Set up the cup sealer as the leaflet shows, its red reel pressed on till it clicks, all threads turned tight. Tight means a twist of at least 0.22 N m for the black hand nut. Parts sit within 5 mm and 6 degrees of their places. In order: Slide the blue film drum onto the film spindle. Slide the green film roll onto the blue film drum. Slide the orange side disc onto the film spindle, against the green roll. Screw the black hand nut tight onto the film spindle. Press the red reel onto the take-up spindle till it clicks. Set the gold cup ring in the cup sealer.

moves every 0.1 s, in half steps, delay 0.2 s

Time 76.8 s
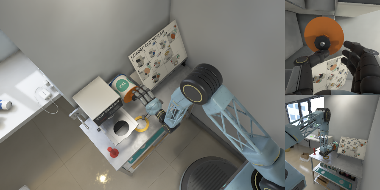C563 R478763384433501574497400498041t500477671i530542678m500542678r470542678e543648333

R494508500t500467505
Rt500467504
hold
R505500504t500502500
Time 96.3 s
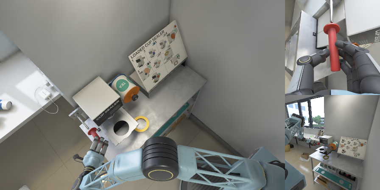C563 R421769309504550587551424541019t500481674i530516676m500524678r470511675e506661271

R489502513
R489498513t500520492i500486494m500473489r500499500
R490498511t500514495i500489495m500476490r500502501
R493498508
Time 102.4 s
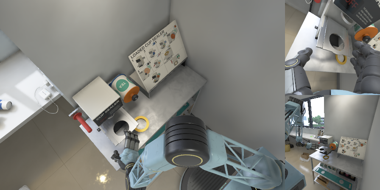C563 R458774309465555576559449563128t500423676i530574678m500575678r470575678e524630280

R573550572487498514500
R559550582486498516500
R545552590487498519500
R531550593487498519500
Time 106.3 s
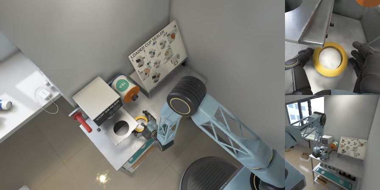C563 R478809351446558561565483574118t500429676i530568678m500570678r470569678e532655326

Ri500496500m500496500r500501500
Rt500501501m500499500r500498500
Rt500514501i500492500m500493500r500492500
Rt500523501i500489500m500489500r500487500
hold
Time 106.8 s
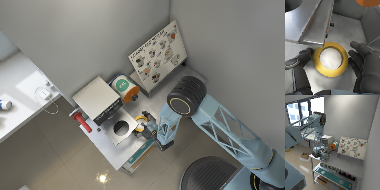C563 R478809351446558561565483574112t500427676i530561678m500562678r470565678e532655326

Rt500518500i500492500m500491500r500484500
Rt500513499m500495500r500484500
Rt500508499i500499500m500499500r500485500
Rt500504500i500502500m500503500r500487501
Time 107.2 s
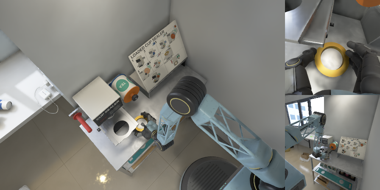C563 R478809351446558561565483574091t500437677i530551678m500552678r470566678e532655326

R503494497t500502500i500504500m500505500r500488501
R505484491t500502500i500504500r500490501
R512472479500502500500t500502500i500504500m500503500
R519464464501504498500t500502500m500502500
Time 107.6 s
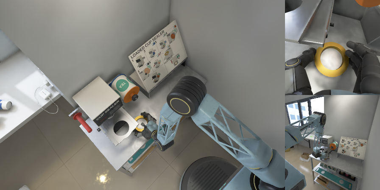C563 R478809351446558561565483574094t500435676i530552678m500553678r470565678e532655325

R527458446499504497500t500502500m500502500r500492500
R532452431499506497500r500493500
R533448423500506500500i500501500
R526444418500506500500t500503500m500501500
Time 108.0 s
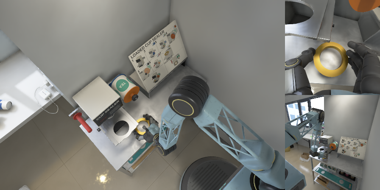C563 R482801343448559562567483573098t500433676i530554678m500555678r470563678e533648321

R512440422500506500500i500501500
R498432425500506500500
R482428435501506498500
R466426444501506498500
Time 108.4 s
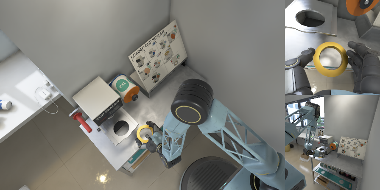C563 R487790327450559564569483570100t500433675i530555678m500556678r470563678e533638312

R451430458502506501500
R445436470502506501500
R447446482
R455458491500504500500
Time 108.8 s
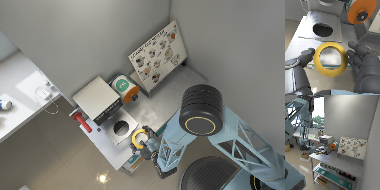C563 R479775317453558566572482567100t500432675i530555678m500556678r470562678e536626299

R472474497m500501500
R485488499
hold
hold
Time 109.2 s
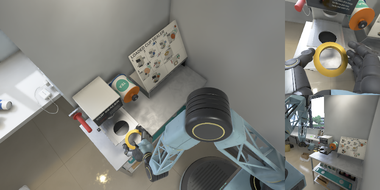C563 R472768315455558568574482565100t500432675i530555678m500556678r470562678e538620294

hold
R482504515
R463508534497500501500
R443512554496500499500
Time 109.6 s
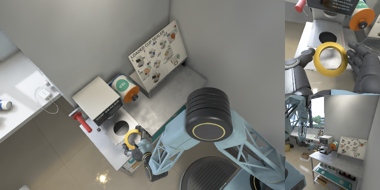C563 R471768315455558568574482565101t500433675i530555678m500557678r470562678e538620294

R435514564494500498500
R433514566
R437516561496500499500
R448518552
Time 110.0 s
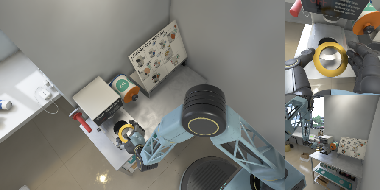C563 R461770324455560567574483565101t500433675i530555678m500557678r470562678e537624298

R460518541
R478522526
R487522513
R497520503
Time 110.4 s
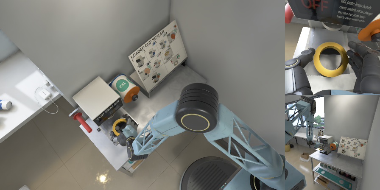C563 R450774335456561566574483565101t500433675i530555678m500557678r470562678e534630303

R498514499
hold
R501504498
hold
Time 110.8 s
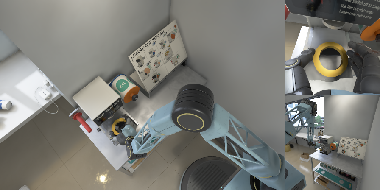C563 R448779337456561566574483565101t500433675i530555678m500557678r470563678e532633305

hold
R502500501
hold
hold
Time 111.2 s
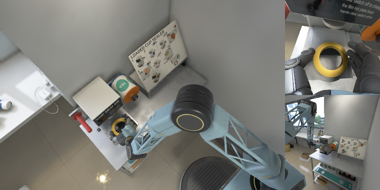C563 R448779337456561566574482565101t500433675i530555678m500557678r470563678e532634304

Rt500502500r500497500
Rt500501500r500501500
R500500500499498502500t500499500
Ri500501500m500501500r500501500
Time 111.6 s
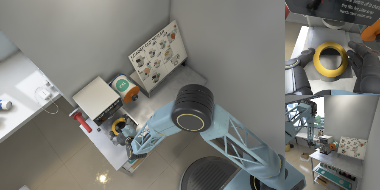C563 R448779337456561566574483565101t500432675i530555678m500557678r470563678e532634304

Rt500498500i500502500m500502500r500502500
R500500500498498499500t500498500i500503500m500503500
Rt500495500i500506500m500506500r500506500
R502500501499498502500t500494500i500512500m500511500r500510500
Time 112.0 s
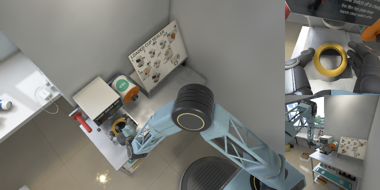C563 R448779337455561565573483566102t500432675i530556678m500557678r470564678e532633305

Rt500492500i500515500m500513500r500511500
R500500500500498500500t500491500i500515500m500513500r500510500
R500500500500498500500t500490500i500513499m500512499r500510500
R501498498500498500500i500509499m500509499
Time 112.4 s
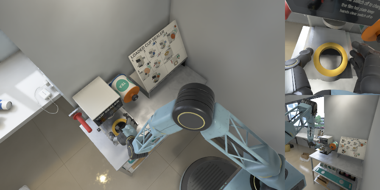C563 R449779337454561565572484567117t500426675i530567678m500567679r470573678e533633305

R508492490i500505500
R515482482t500499500m500503500r500499500
R526470467
R537462456
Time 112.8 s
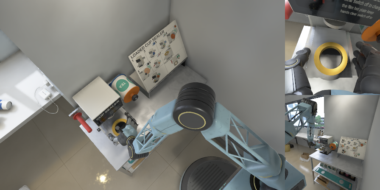C563 R449778335453561564572484568139t500417675i530580678m500579678r470583678e533633305

R547454444
R554452441
R560452438
R561454439
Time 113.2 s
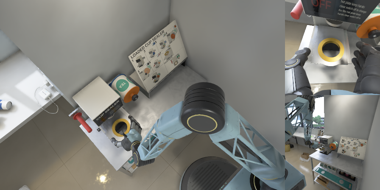C563 R456771328453561564572484568140t500417675i530580678m500581678r470581678e537625301

R560456442
R554460447
R542470457
R529478470
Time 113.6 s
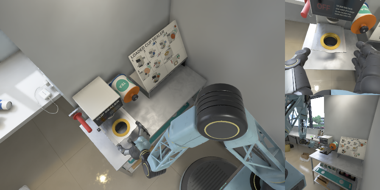C563 R469761314453561564571484568140t500417675i530580678m500581678r470581678e544614293

R516488484
R506496494
hold
hold
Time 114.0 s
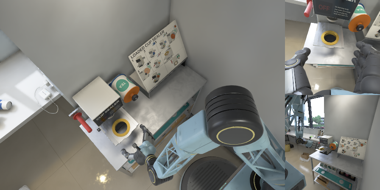C563 R475757308453561564572484568140t500417675i530580678m500581678r470581678e549608289

hold
R499504516m500499500r500499500
R494510536501502498500
R489516562501506498500t500501501
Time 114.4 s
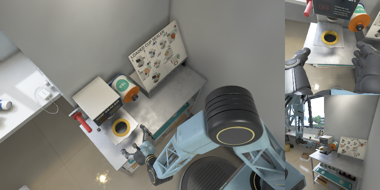C563 R475757308453561564572484568140t500417675i530580678m500581678r470581678e548609288

R486520578501506498500
R483524592501508498500
R481530597501508496500
R479534597501512496500
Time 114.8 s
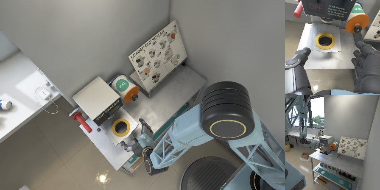C563 R472760321457561566574482565138t500418676i530580678m500580678r470580678e547611293

R479538590501512496500
R483540573501512496500
R484542552501510496500
R486542527501508498500
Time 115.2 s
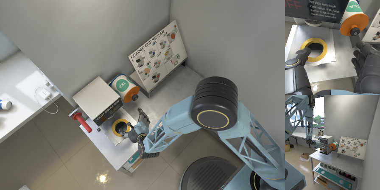C563 R468768340464562570578479559138t500418676i530580678m500580678r470580678e544619301

R489538509503504499500
R489528494
R487520487
R486510487
